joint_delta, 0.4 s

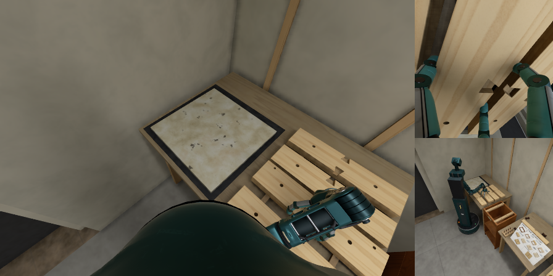R joints 72 19 110 11 -101 163, 211 -369 60, -13 15 -98, -63 75 20, 129, tips 0 -90 149, 55 32 156, -55 32 154. Torso joints 663. Base. Camera 104 -7 727, 58 -3 -82, -6 -100 0

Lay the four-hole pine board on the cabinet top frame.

R460575532509408516485t500538508i470483498m530481497 B500500500
